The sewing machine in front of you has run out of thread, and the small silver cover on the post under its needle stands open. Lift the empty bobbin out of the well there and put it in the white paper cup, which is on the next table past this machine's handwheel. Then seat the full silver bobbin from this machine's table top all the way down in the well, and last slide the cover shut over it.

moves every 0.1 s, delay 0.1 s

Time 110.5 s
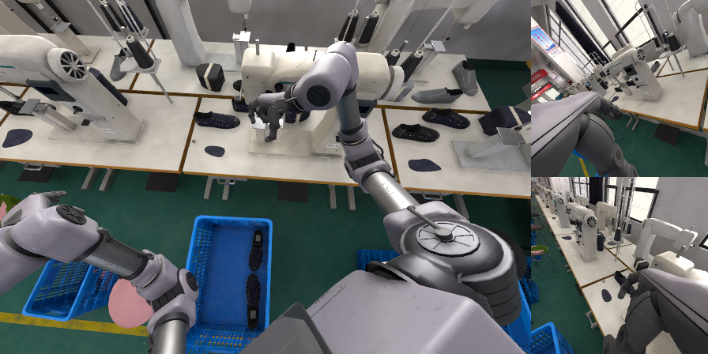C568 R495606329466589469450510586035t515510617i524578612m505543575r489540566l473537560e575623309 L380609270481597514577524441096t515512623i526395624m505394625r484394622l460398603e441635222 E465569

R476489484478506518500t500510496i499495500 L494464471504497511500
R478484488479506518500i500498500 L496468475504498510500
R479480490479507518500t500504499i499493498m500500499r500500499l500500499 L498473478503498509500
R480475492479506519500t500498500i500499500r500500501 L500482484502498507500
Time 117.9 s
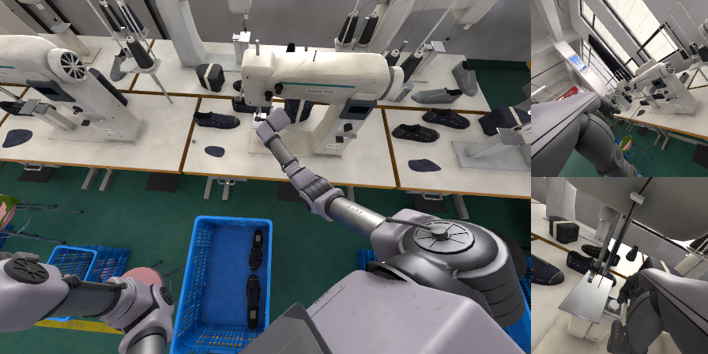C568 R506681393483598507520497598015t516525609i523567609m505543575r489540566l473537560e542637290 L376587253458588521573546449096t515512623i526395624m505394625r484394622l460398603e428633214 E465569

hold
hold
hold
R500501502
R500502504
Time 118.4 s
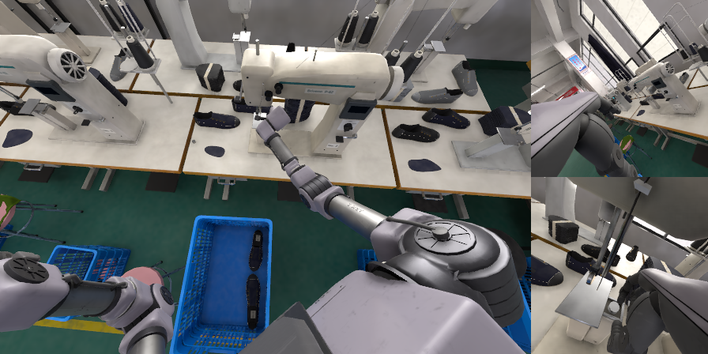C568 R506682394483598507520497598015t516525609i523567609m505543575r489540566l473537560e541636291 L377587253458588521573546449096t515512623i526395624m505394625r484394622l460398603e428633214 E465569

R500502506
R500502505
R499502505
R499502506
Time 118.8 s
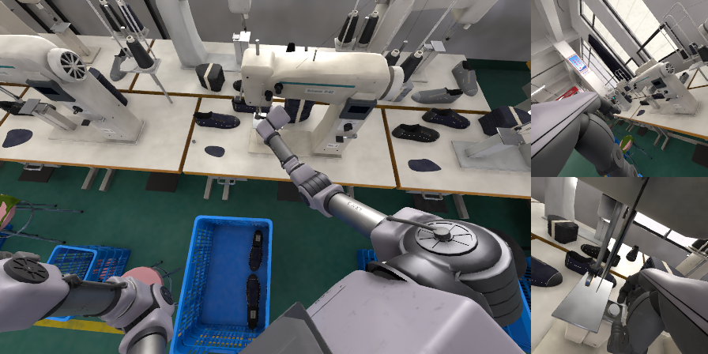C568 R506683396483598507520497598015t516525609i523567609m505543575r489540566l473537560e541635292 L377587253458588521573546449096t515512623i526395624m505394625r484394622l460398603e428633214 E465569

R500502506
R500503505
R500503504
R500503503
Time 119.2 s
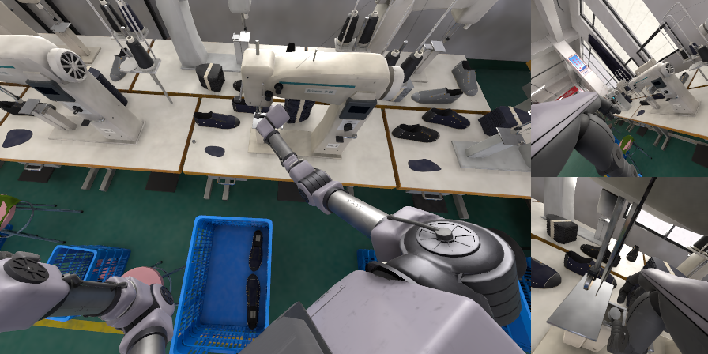C568 R506684398483598507520497598015t516525609i523567609m505543575r489540566l473537560e540633295 L377587253458588521573546449096t515512623i526395624m505394625r484394622l460398603e428633214 E465569

R500505502
R500506501
R500505501
R500506501
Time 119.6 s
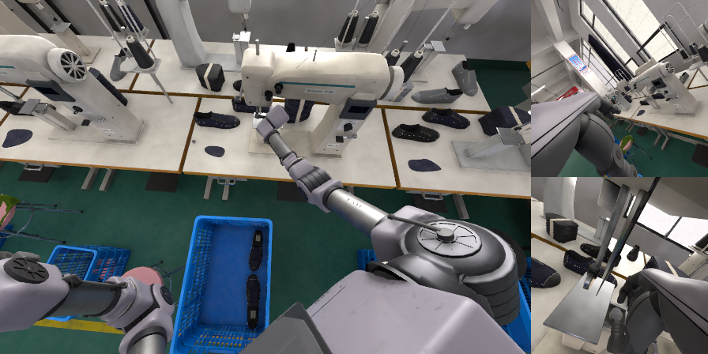C568 R506686399483598507520497598015t516525609i523567609m505543575r489540566l473537560e539632296 L377587253458588521573546449096t515512623i526395624m505394625r484394622l460398603e428633214 E465569

R500506500
R500505500
hold
R500500500
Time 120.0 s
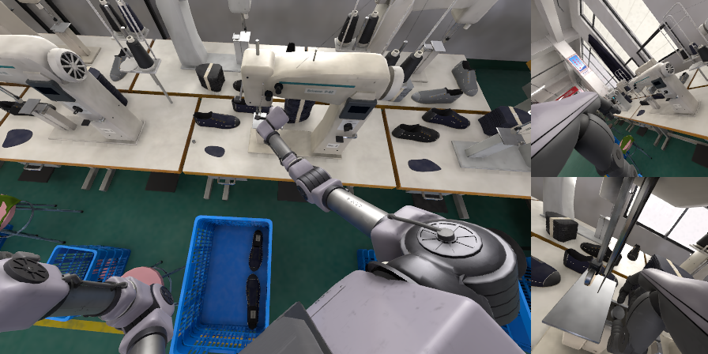C568 R506688399483598507520496598015t516526608i523567609m505543575r489540566l473537560e539631296 L377587253458588521573546449096t515512623i526395624m505394625r484394622l460398603e428633214 E465569

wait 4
Rt499499500
Rt500504500i500497500
Rt500506500i500495500
Rt500505500
Ri500495500
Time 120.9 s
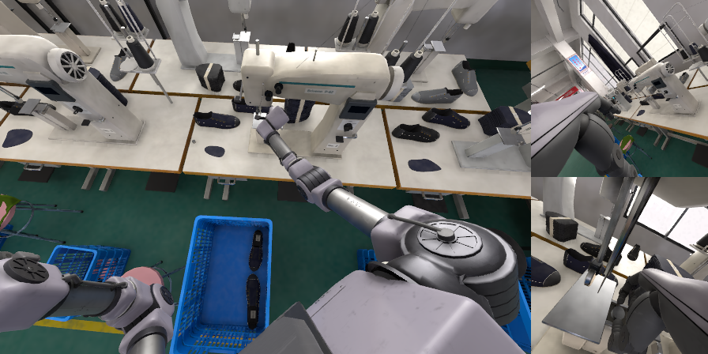C568 R506688399483598507520497598011t516528608i523565609m505543575r489540566l473537560e539631296 L377587253458588521573546449096t515512623i526395624m505394625r484394622l460398603e428633214 E465569

Ri500495500
Rt500497500i500499500
Rt501500499i500498499m500500499r500500499l500500499
Rt501504498i500497498m500500497r500500497l500500497
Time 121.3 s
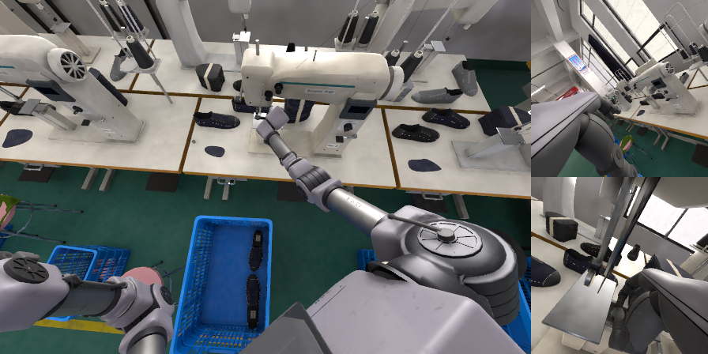C568 R506688399483598507520497598008t515529609i522561610m505543575r489540566l473537560e539631296 L377587253458588521573546449096t515512623i526395624m505394625r484394622l460398603e428633214 E465569

Ri500495497
Rm500500497r500500497l500500497
Rt500506498i499493497m500500497r500500497l500500498
Rm500500497l500500498
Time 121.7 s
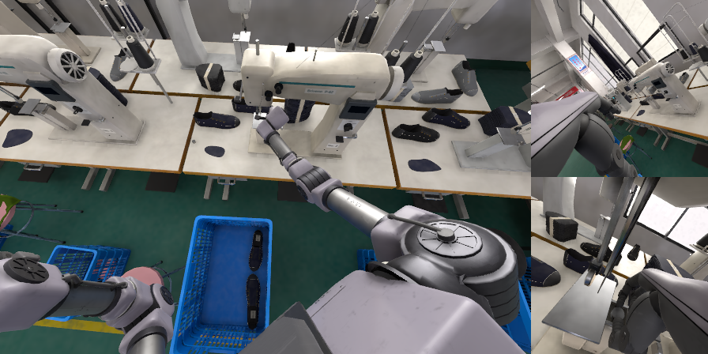C568 R506688399483598507520497598008t516530608i522561609m505543572r489540563l473537557e539631296 L377587253458588521573546449096t515512623i526395624m505394625r484394622l460398603e428633214 E465569

Rm500500497r500500497l500500498
R500497499m500500497l500501498
R500491499m500500497r500501497l500501498
R500487495
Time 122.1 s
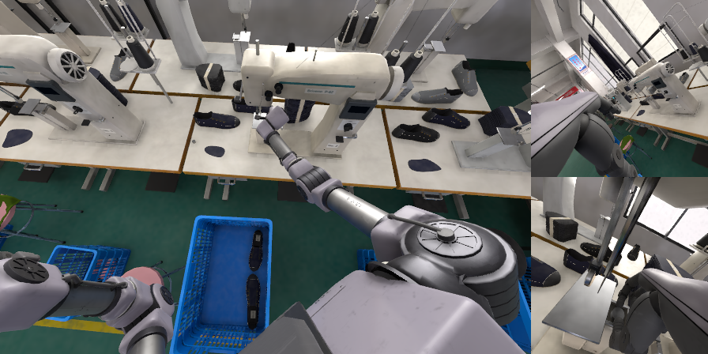C568 R506687399483598507520497598007t515530608i522560610m505543568r489540559l473538554e539631296 L377587253458588521573546449096t515512623i526395624m505394625r484394622l460398603e428633214 E465569

R500487485m500500497r500501498l500501498
R500490471501500500500
R501493458502500500500t502507498m500501498r500501499
R505494450503499500500
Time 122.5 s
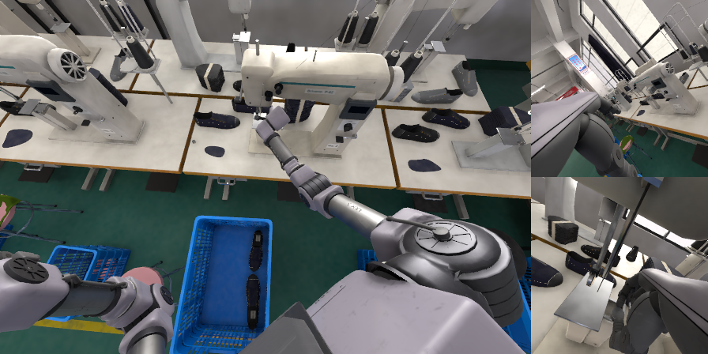C568 R506682393483598508520496598007t515530608i522560610m505543564r488541557l473539552e541637289 L377587253458588521573546449096t515512623i526395624m505394625r484394622l460398603e428633214 E465569

R512495450504499500500m500501499r500501499l500501499
R519496451504498500500
R524497454505497500500
R527497455506496501500
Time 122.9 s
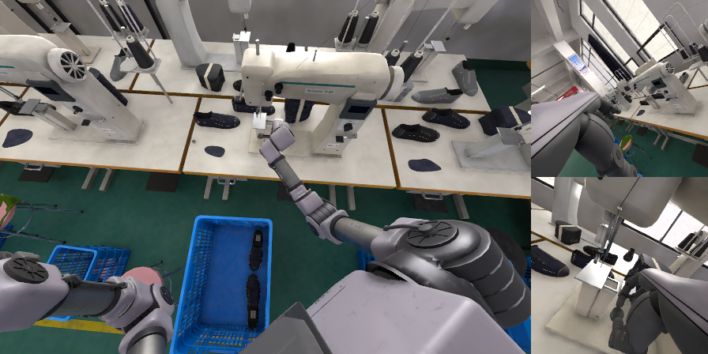C568 R510679372483598513518490598008t516530609i522560610m505545563r488543556l472540551e550648268 L377587253458589521573546449096t515512623i526395624m505394625r484394622l460398603e428633214 E465569

R528498456506497501500
R530498456505497500500
R528498457505497500500
R529497457506496500500
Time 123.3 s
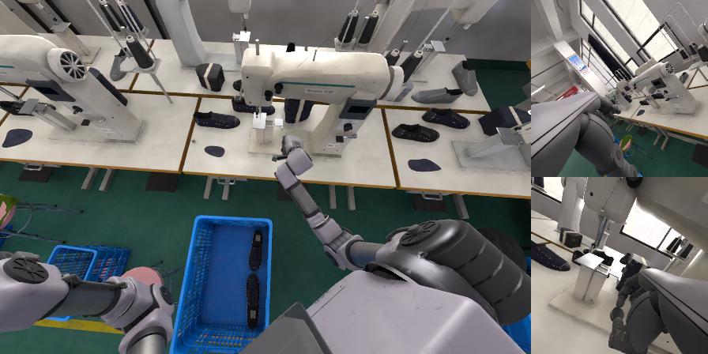C568 R523678352481596521514481597008t516530609i522560610m505545563r488543556l472540550e564652246 L377587253459589521573546449096t515512623i526395624m505394625r484394622l460398603e428633214 E465569

R528498457506496500500
R529498457506497501500
R528498458506497501500
R523498464505497500500
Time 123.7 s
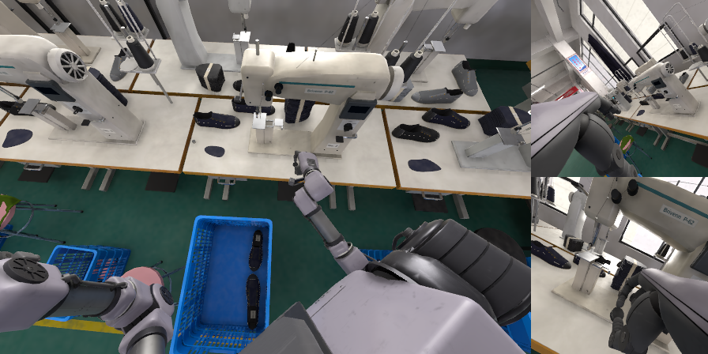C568 R535676334480594529509472596008t516530609i522560610m505545563r488543556l472540550e580648224 L377587253459589521573546449096t515512623i526395624m505394625r484394622l460398603e428633214 E465569

R517499474503498500500
R509499485
hold
hold
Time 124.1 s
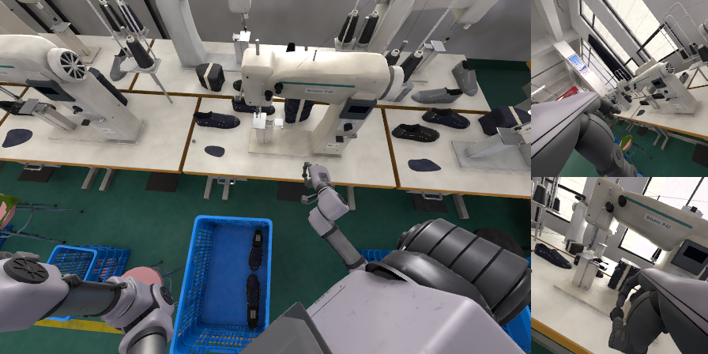C568 R543675322479592533506467594008t516530609i522560610m505545563r488543556l472540550e590641211 L377587253458589521573546449096t515512623i526395624m505394625r484394622l460398603e428633214 E465569

hold
hold
B500499500
R500500500501500500500 B499496498
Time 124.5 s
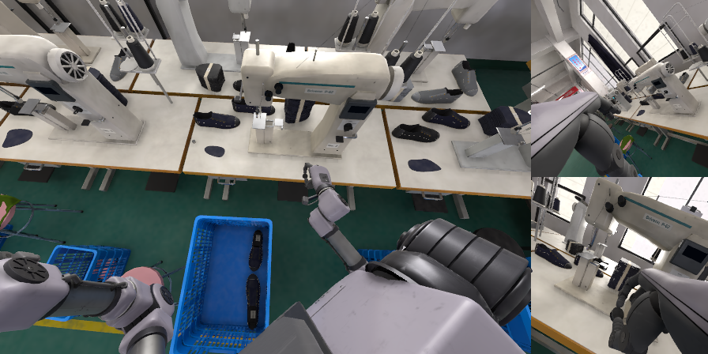C568 R543676322479592533506468594008t516530609i522560610m505545563r488543556l472540550e590641211 L377587253458588521573546449096t515512623i526395624m505394625r484394622l460398603e428633214 E465569

B498491495
B497486492
B496481490
B495476487
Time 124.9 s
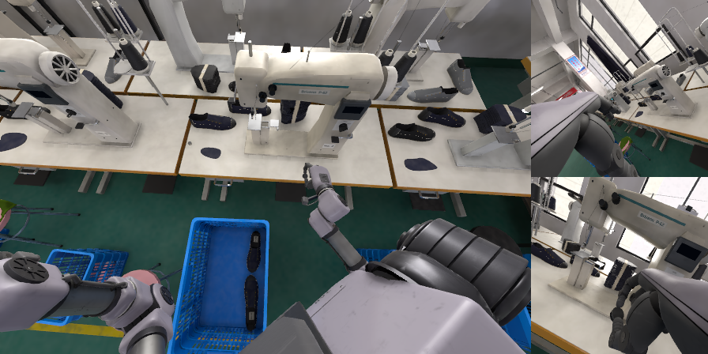C568 R543676322479592534506467594008t516530609i522560610m505545563r488543556l472540550e589640210 L377587253458588521573546449096t515512623i526395624m505394625r484394622l460398603e427633213 E465569

B494471485
B494467483
R501500500 B493463480
B491458477
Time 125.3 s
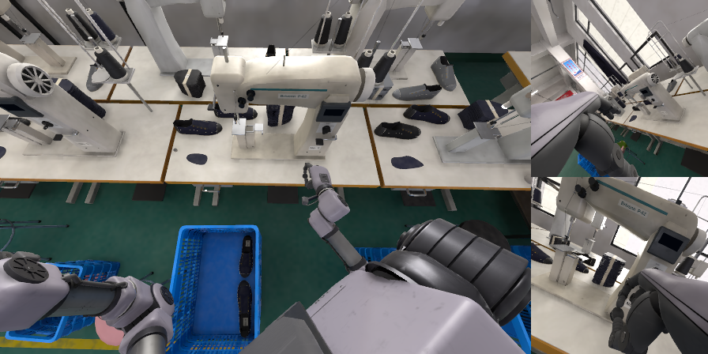C568 R543676322479592534506467594008t516530609i522560610m505545563r488543556l472540550e588640210 L376587253458588521573546449096t515512623i526395624m505394625r484394622l460398603e426633212 E465569

B490454476
B490451474
B489447472
B487443469
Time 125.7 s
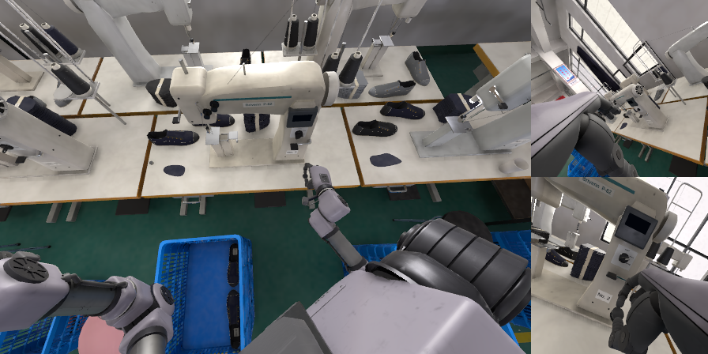C568 R543676322479592534506467594008t516530609i522560610m505545563r488543556l472540550e588640210 L376587253458588521573546449096t515512623i526395624m505394625r484394622l460398603e425633212 E465569

B487440468
B486438467
B486436466
B485434464
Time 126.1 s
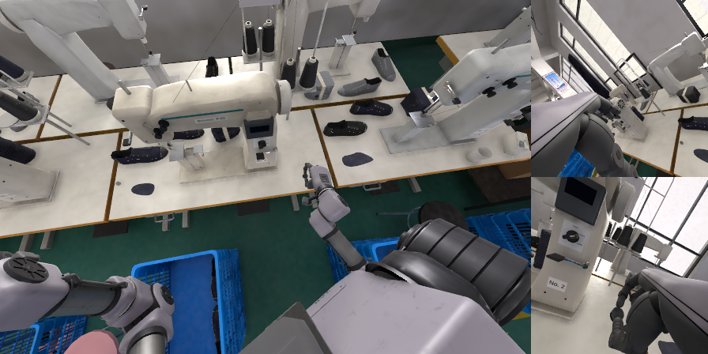C568 R543676322479592534506467594008t516530609i522560610m505545563r488543556l472540550e587640210 L376587253458588521573546449096t515512623i526395624m505394625r484394622l460398603e424633211 E465569

B485433464
B484429462
B484429462
B484429462
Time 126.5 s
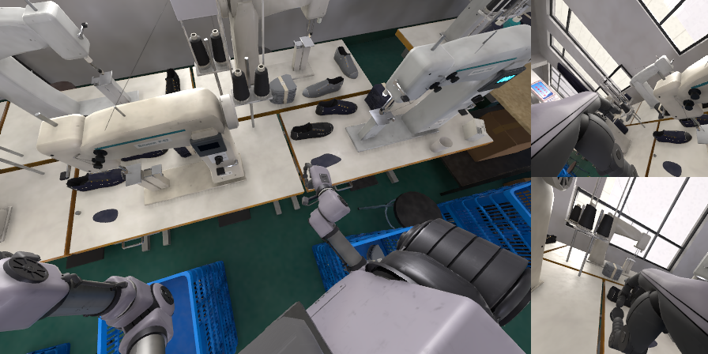C568 R543675322479592534506467594008t516530609i522560610m505545563r488543556l472540550e587640210 L377587253458589521573546449096t515512623i526395624m505394625r484394622l460398603e424633211 E465569

B484428461
B483427461
B483427461
B484429462
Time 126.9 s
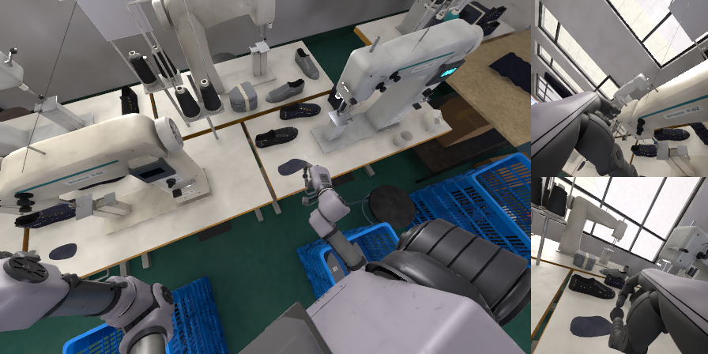C568 R543675322479592534506467594008t516530609i522560610m505545563r488543556l472540550e587640210 L377587253458589521573546449096t515512623i526395624m505394625r484394622l460398603e424633211 E465569

B485430463
B485430462
B485433464
B485435465
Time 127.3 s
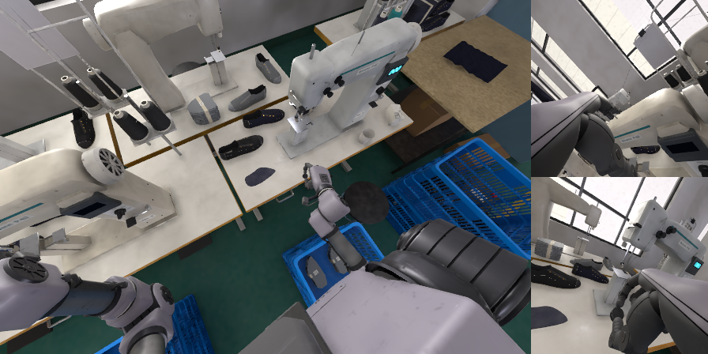C568 R543675322479592534506467594008t516530609i522560610m505545563r488543556l472540550e587640210 L377587253459589521573546449096t515512623i526395624m505394625r484394622l460398603e424633211 E465569

B485435466
B486439467
B487441468
B489445470
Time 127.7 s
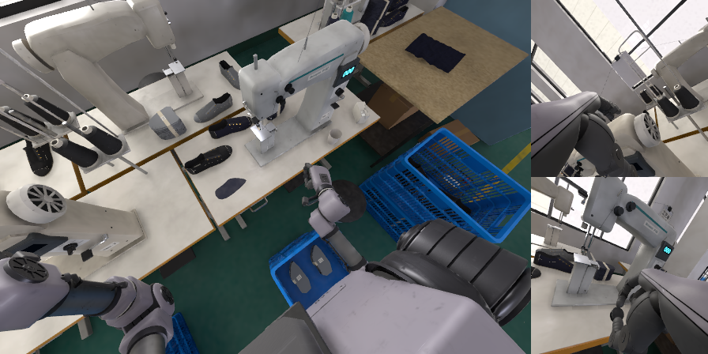C568 R543675322479592534506467594008t516530609i522560610m505545563r488543556l472540550e588640210 L377587253458589521573546449096t515512623i526395624m505394625r484394622l460398603e425633212 E465569

B489447472
B489451474
B490456477
B492459478
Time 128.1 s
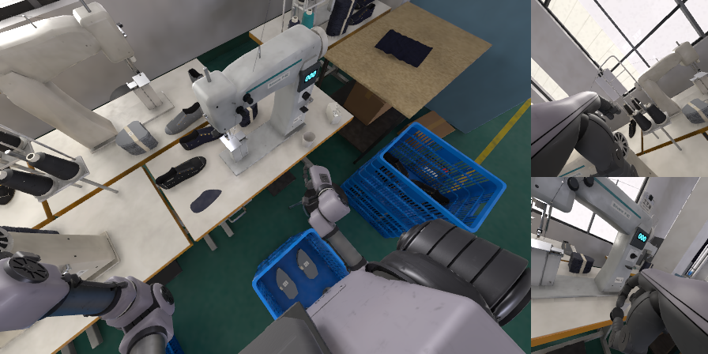C568 R543676322479592534506467594008t516530609i522560610m505545563r488543556l472540550e588640210 L377587253458589521573546449096t515512623i526395624m505394625r484394622l460398603e425633212 E465569

B493464480
B494469483
B494473486
B495477488
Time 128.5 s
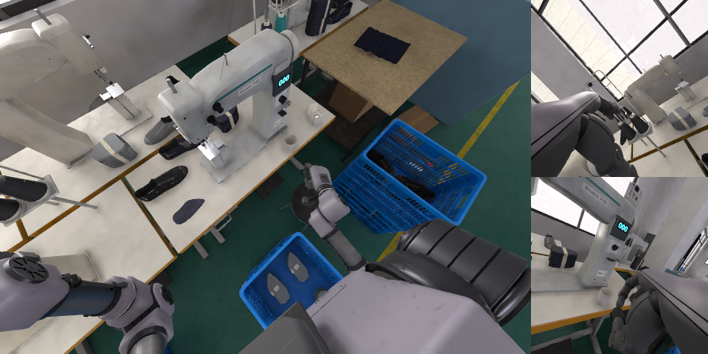C568 R543676322479592534506467594008t516530609i522560610m505545563r488543556l472540550e589640210 L377587253458588521573546449096t515512623i526395624m505394625r484394622l460398603e426633213 E465569

B497482491
B498487493
B499493496
hold
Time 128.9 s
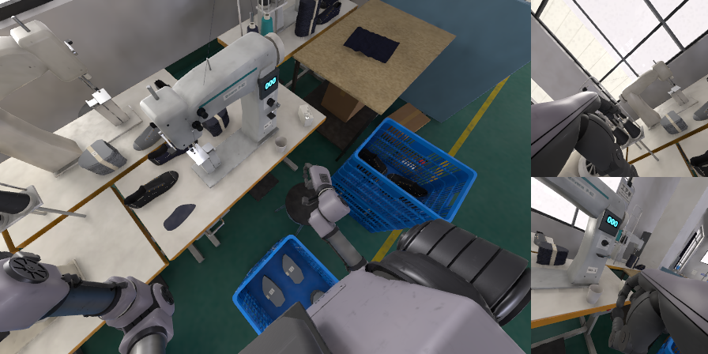C568 R543675322479592534506467594008t516530609i522560610m505545563r488543556l472540550e590640211 L377587253458588521573546449096t515512623i526395624m505394625r484394622l460398603e427633214 E465569

hold
hold
hold
hold
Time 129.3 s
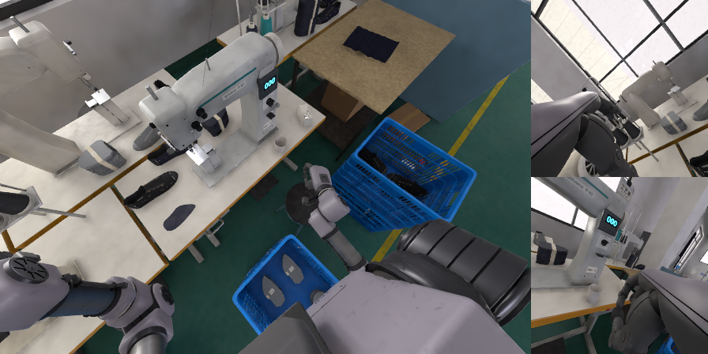C568 R543676322479592534506467594008t516530609i522560610m505545563r488543556l472540550e591640211 L377587253458588521573546449096t515512623i526395624m505394625r484394622l460398603e428633214 E465569

R498503507499499500500
R497506515498498499500
R494511528497497498500
R491515538496496497500
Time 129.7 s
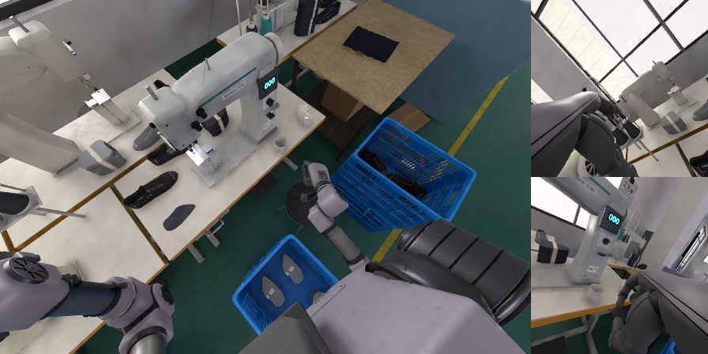C568 R542678326479593531504469595008t516530609i522560610m505545563r488543556l472540550e591642215 L377587253458588521573546449096t515512623i526395624m505394625r484394622l460398603e428633214 E465569

R490517543496495496500
R490518544496495496500
R490519546495495496500
R490518545495495497500
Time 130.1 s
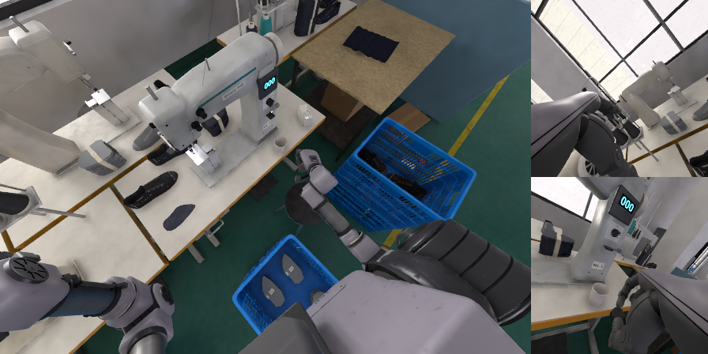C568 R538686345482595524495475597008t516530609i522560610m505545563r488543556l472540550e589648236 L377587253458588521573546449096t515512623i526395624m505394625r484394622l460398603e428633214 E465569

R490518546495495497500
R489519546495495496500
R489519546495495496500
R489518545495495497500
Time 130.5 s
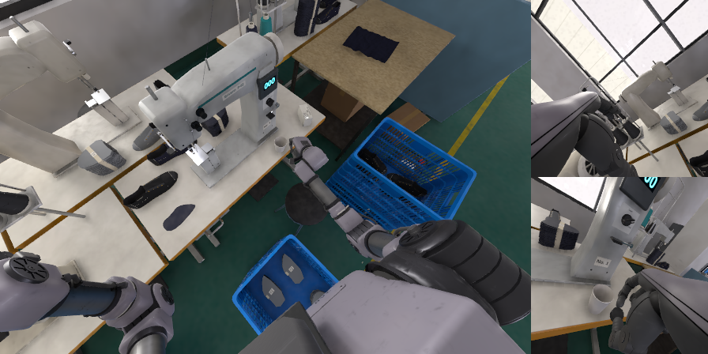C568 R533694365485598515486483598008t516530609i522560610m505545563r488543556l472540550e581650257 L377587253458588521573546449096t515512623i526395624m505394625r484394622l460398603e428633214 E465569

R490517543496495497500
R491516540496496497500
R493512530497497497500
R495508519499498498500
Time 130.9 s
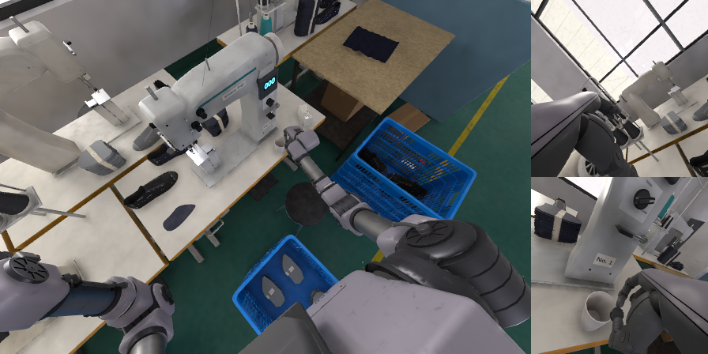C568 R529702383489599507479491597008t516530609i522560610m505545563r488543556l472540550e568646278 L377587253458588521573546449096t515512623i526395624m505394625r484394622l460398603e428633214 E465569

R498505508500499499500
hold
hold
R500500500
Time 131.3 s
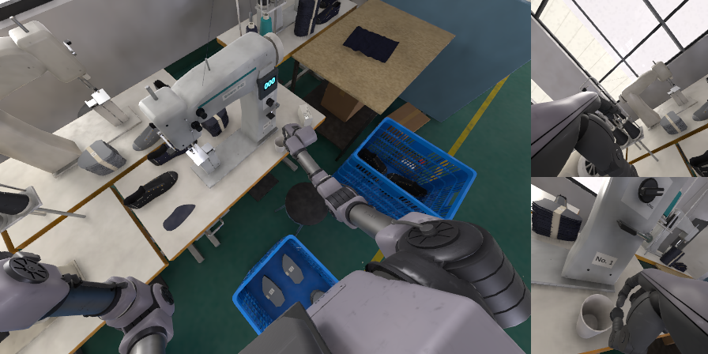C568 R528703386490599506478492597008t516530609i522560610m505545563r488543556l472540550e564643284 L377587253458588521573546449096t515512623i526395624m505394625r484394622l460398603e428633214 E465569

R499500501
R495504502
R490508504
R485512506
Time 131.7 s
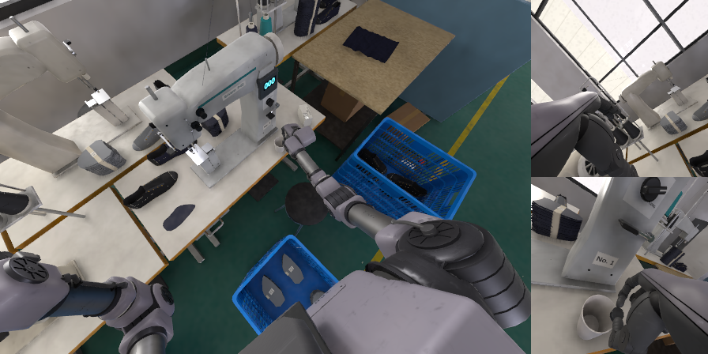C568 R527705387490599506478492597008t516530609i522560610m505545563r488543556l472540550e563643284 L377587253458588521573546449096t515512623i526395624m505394625r484394622l460398603e428633214 E465569

R484515507
R489516504
R496513501
hold
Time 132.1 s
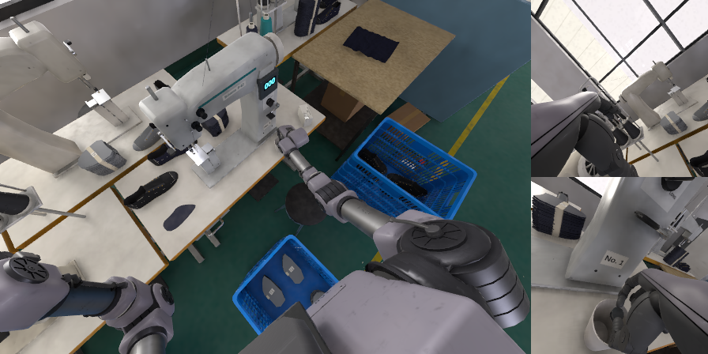C568 R522711389490599506478492597008t516530609i522560610m505545563r488543556l472540550e555640288 L377587253458588521573546449096t515512623i526395624m505394625r484394622l460398603e428633214 E465569

R500502500
R500500500
hold
Rt501505498i500495498
Rt500502499i500498499
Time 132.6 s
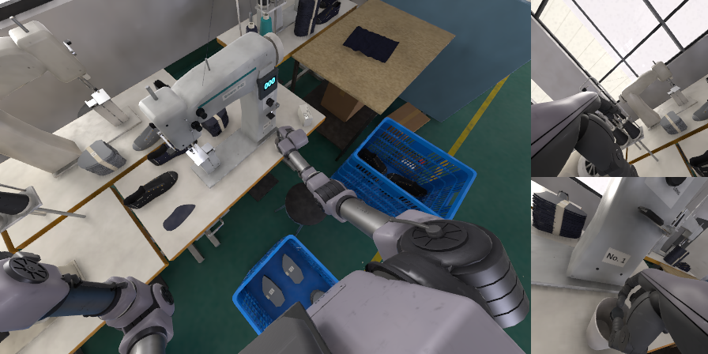C568 R521712389490599506478492597008t516530609i522560610m505545563r488543556l472540550e554640289 L377587253458588521573546449096t515512623i526395624m505394625r484394622l460398603e428633214 E465569

Rt500499500i500501500
hold
Rt500498500i500502500
Rt500497500i500504500m500499504r500499503l500499503
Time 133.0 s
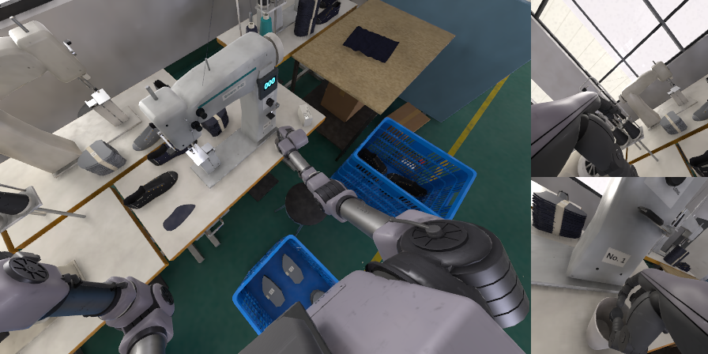C568 R521712389490599506478492597009t516529608i522561610m505545563r488543556l472540550e554640289 L377587253458588521573546449096t515512623i526395624m505394625r484394622l460398603e428633214 E465569

Rt500496500i501506500m500500506r500499505l501498505
Rm500500506r500499505l501498507
Rm500500506r500499506
Rm500499505r500499505l500500504
